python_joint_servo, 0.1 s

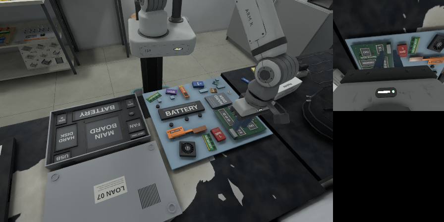R joints -20 52 79 0 49 10, 664 225 87, 0 0 -100, 18 -98 0, 24. Torso joints 486. Base. Camera 942 -92 536, -64 13 -76, 17 99 3
arm.servo_j([-0.357, 0.907, 1.372, -0.002, 0.862, 0.176])
arm.gripper.move(0.024)
torso.move(0.486)
base.move(0.000, 0.000, 0.000)

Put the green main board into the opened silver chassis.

arm.servo_j([-0.357, 0.951, 1.374, 0.000, 0.812, 0.175])
